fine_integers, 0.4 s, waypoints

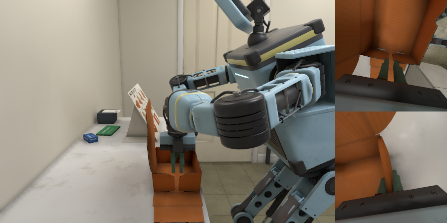R 421 -39 782, 49 -1 -87, -1 -100 0, 10. L 412 195 850, 0 0 -100, -100 2 0, 14. Base. Camera 446 951 1223, 0 -97 -23, -100 0 -1
42057,-3899,78246,30316,-98,7993,1015,41249,19450,85028,21952,-22455,46,1392,0,0,0

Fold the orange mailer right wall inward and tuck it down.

42139,-3979,76665,29748,174,7944,883,41323,19929,86491,21936,-22439,24,1392,-3,-10,-3
